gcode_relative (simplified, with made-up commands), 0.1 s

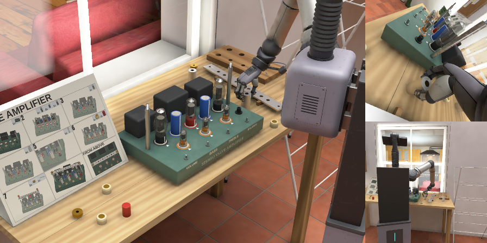R 337 -368 51, 0 0 -100, 64 77 0, 26, tips 13 19 104, 20 58 105, 6 58 105, -8 34 53. Base. Camera -132 1366 1080, 32 -78 -54, -92 -39 2

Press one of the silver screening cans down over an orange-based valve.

G91 G1 X0.0 Y0.0 Z0.0 A0.0 B0.0 C0.0 S11.3
M100 (ring) 0.0 0.0 -1.6
